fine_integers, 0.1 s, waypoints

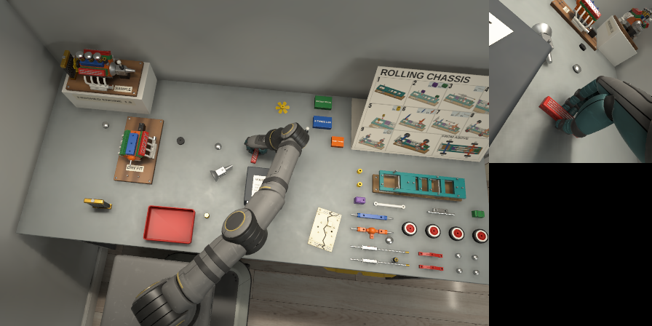R 552 -178 13, 0 0 -100, 25 97 0, 13, tips 12 25 105, 17 49 106, 3 51 105. Base. Camera 136 -186 1153, 31 3 -95, 11 -99 0
55175,-17785,1338,-3976,-31137,25,1256,1225,2467,10474,1750,4888,10624,346,5078,10497,0,0,0

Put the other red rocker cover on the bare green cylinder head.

55175,-17770,1356,-4111,-31118,24,54,1370,4146,9986,1688,3732,10213,353,4680,10352,-48,34,-2
